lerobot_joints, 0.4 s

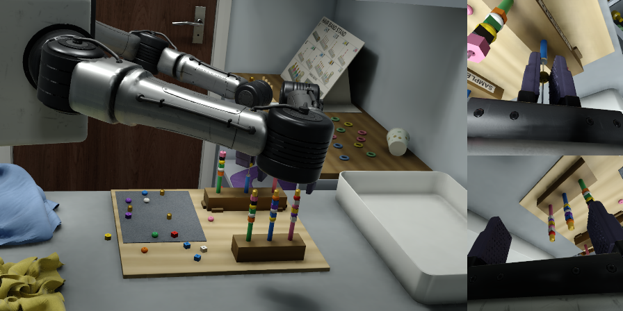R joints 84 45 -93 110 83 -84 20, 491 -200 246, 0 0 -100, -70 71 0, 94. L joints 66 28 -82 85 69 -85 -1, 559 125 140, 0 0 -100, 84 54 0, 15. Torso joints 410. Base. Camera -179 -1295 831, 41 82 -39, 91 -40 11
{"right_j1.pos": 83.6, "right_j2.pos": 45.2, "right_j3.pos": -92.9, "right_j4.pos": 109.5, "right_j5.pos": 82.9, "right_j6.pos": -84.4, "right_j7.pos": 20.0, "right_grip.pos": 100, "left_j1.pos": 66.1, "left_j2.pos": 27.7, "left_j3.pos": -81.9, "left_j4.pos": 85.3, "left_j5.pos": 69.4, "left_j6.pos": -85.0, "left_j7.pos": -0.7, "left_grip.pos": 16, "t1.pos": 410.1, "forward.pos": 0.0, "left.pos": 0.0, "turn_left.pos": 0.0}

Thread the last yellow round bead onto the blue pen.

{"right_j1.pos": 83.6, "right_j2.pos": 45.2, "right_j3.pos": -92.9, "right_j4.pos": 109.5, "right_j5.pos": 82.9, "right_j6.pos": -84.4, "right_j7.pos": 20.1, "right_grip.pos": 100, "left_j1.pos": 65.1, "left_j2.pos": 27.4, "left_j3.pos": -82.2, "left_j4.pos": 84.4, "left_j5.pos": 68.5, "left_j6.pos": -83.8, "left_j7.pos": -1.0, "left_grip.pos": 9, "t1.pos": 410.2, "forward.pos": 0.0, "left.pos": -0.1, "turn_left.pos": 0.0}
